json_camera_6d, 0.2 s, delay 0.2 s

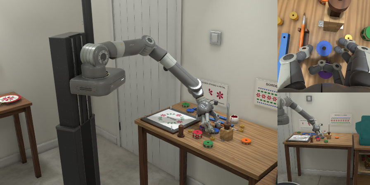R 457 216 1850, 40 91 -8, -70 25 -66, 72, tips 0 -49 176, 30 55 178, 0 46 178, -30 -25 119. Base. Camera 853, -3 -94 -33
{"arm": {"position": [0.457, 0.216, 1.850], "rotation": [0.586, -0.324, -0.742, -0.704, 0.250, -0.665], "gripper": 0.072, "thumb": [0.000, -0.049, 0.176], "index": [0.030, 0.055, 0.178], "middle": [0.000, 0.046, 0.178], "ring": [-0.030, -0.025, 0.119]}, "base": [0.000, 0.000, 0.000]}

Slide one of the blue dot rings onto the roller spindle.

{"arm": {"position": [0.457, 0.216, 1.850], "rotation": [0.585, -0.323, -0.744, -0.705, 0.250, -0.663], "gripper": 0.051, "thumb": [0.000, -0.039, 0.176], "index": [0.030, 0.055, 0.178], "middle": [0.000, 0.035, 0.178], "ring": [-0.030, -0.025, 0.119]}, "base": [0.000, 0.000, 0.000]}
